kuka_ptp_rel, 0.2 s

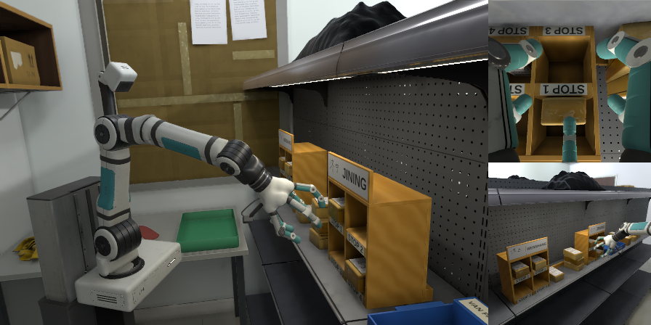R joints 10 3 101 35 43 -89, 672 -4 146, 63 29 -72, 29 77 56, 100, tips 0 -58 147, 54 -18 146, 34 47 147, -34 47 147, -54 -17 147. Torso joints 621. Base. Camera 786 -820 479, -31 93 -21, 95 31 -6

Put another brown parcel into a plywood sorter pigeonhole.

PTP_REL {A1 -3.84, A2 -2.86, A3 1.65, A4 -4.88, A5 -0.27, A6 6.74}
GRIP(100.7)
